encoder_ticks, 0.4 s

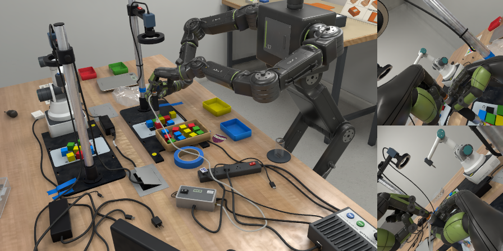R joints 68 51 -108 98 119 45 47, 586 -156 148, 52 86 -1, 86 -52 3, 18, tips 15 28 125, 21 61 125, 4 60 125, -12 59 121, -28 57 109. L joints 76 12 -86 87 18 -40 53, 586 -145 183, 49 -26 -83, -54 65 -53, 0, tips 21 -44 80, 17 -48 125, 6 -44 74, -10 -40 66, -22 -39 60. Torso joints 428. Base. Camera 1064 1195 846, -36 -78 -51, -89 44 -5
2827,2634,818,3158,3401,2556,2588,18,15,28,125,21,61,125,4,60,125,-12,59,121,-28,57,109,2907,2180,1065,3036,2254,1595,2649,0,21,-44,80,17,-48,125,6,-44,74,-10,-40,66,-22,-39,60,428,0,0,2048

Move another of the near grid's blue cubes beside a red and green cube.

2866,2653,807,3206,3446,2554,2551,3,14,42,121,21,56,124,4,54,123,-12,56,121,-28,58,109,2958,2191,1059,3067,2302,1572,2651,0,22,-44,81,17,-48,125,6,-44,74,-10,-40,66,-22,-38,60,428,0,0,2048
